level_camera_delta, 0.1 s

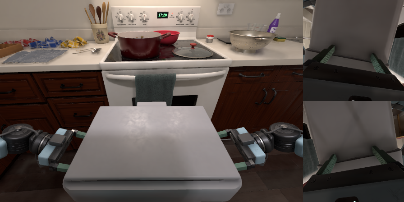R 227 411 271, -93 37 -1, 1 0 -100, 110. L -223 412 268, 93 37 1, -1 0 100, 110. Base. Head 0 35. Camera 1174, 0 58 81, 100 0 0

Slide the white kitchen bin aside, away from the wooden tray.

R488500499500500501500 L518499498500501499500 B501491500
